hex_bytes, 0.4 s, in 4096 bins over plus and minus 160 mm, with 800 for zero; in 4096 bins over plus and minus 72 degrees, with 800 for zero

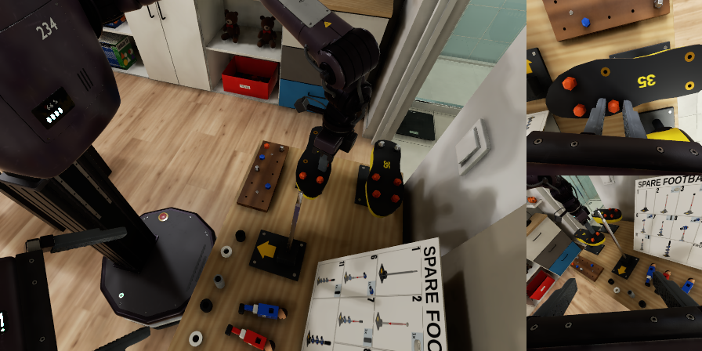R -165 335 85, 68 56 48, 35 33 -88, 110. L 158 520 420, 0 100 0, 58 0 82, 24. Base. Camera 669, 0 81 59, 100 0 0

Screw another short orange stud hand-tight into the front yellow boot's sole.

8008008008008008000007FD8018057FB80071BEA8800800800
